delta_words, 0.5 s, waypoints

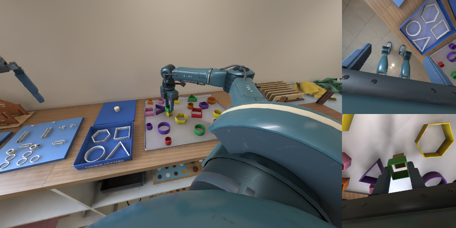R -10 409 553, 1 100 0, 59 0 -81, 36. L -385 157 210, 0 100 0, 70 0 72, 110. Base. Head -46 40. Camera 480, 0 64 77, 100 0 0

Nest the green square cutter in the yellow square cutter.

R right 1 down 33 near 2 close 3 L right 0 B500500500
